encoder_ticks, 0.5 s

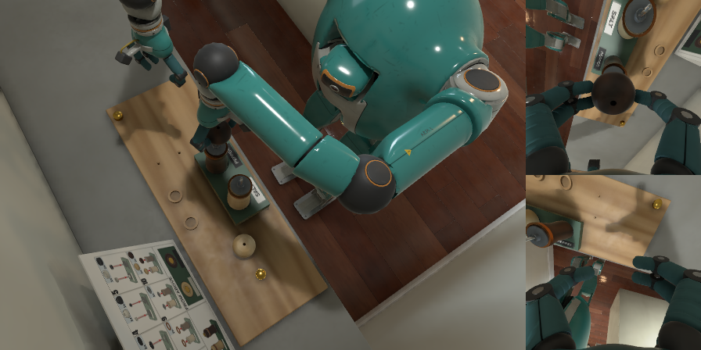R joints 135 61 -120 93 130 -70 111, 497 -187 234, -2 7 -100, 33 -94 -7, 48, tips 0 -33 129, 12 32 130, -12 32 130. L joints 110 35 -72 87 -80 95 94, 464 -8 223, 1 1 -100, 95 32 2, 48, tips 0 34 133, 12 -32 131, -12 -31 131. Torso joints 466. Base. Camera 647 326 1010, -25 -24 -94, -84 54 9
3585,2742,679,3102,3522,1251,3316,48,0,-33,129,12,32,130,-12,32,130,3298,2447,1232,3033,1138,3130,3119,48,0,34,133,12,-32,131,-12,-31,131,466,0,0,2048

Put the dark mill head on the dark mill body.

3585,2742,680,3102,3522,1252,3316,48,0,-33,129,12,32,130,-12,32,130,3296,2437,1229,3017,1128,3121,3127,33,0,27,130,12,-27,130,-12,-28,131,466,0,0,2048
